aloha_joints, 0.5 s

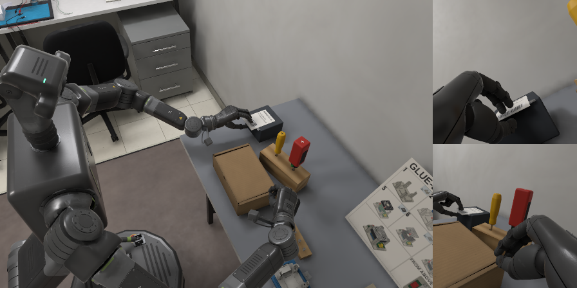R joints 51 48 -49 79 123 -41 -37, 577 -177 122, 6 67 -74, 75 46 48, 0, tips 16 44 124, 24 54 125, 6 50 126, -10 41 61, -21 40 55. L joints 51 39 -74 85 -49 -44 119, 661 180 79, 81 -14 -57, -58 -5 -81, 15, tips 15 -32 125, 23 -63 125, 7 -61 125, -10 -40 66, -21 -39 59. Torso joints 281. Base. Camera 193 -627 1033, 25 60 -76, 93 -38 1
[0.895, 0.680, -1.297, 1.492, -0.849, -0.764, 2.082, 0.15, 0.015, -0.032, 0.125, 0.023, -0.063, 0.125, 0.007, -0.061, 0.125, -0.010, -0.040, 0.066, -0.021, -0.039, 0.059, 0.886, 0.830, -0.857, 1.375, 2.146, -0.719, -0.639, 0.00, 0.016, 0.044, 0.124, 0.024, 0.054, 0.125, 0.006, 0.050, 0.126, -0.010, 0.041, 0.061, -0.021, 0.040, 0.055, 0.281, 0.000, 0.000, 0.000]

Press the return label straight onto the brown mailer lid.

[0.902, 0.664, -1.290, 1.455, -0.857, -0.743, 2.093, 0.00, 0.016, -0.041, 0.122, 0.023, -0.057, 0.124, 0.006, -0.056, 0.124, -0.010, -0.040, 0.064, -0.021, -0.039, 0.059, 0.885, 0.830, -0.856, 1.375, 2.147, -0.719, -0.639, 0.00, 0.015, 0.047, 0.123, 0.024, 0.052, 0.124, 0.007, 0.048, 0.125, -0.010, 0.042, 0.060, -0.021, 0.040, 0.054, 0.281, 0.000, 0.000, 0.000]
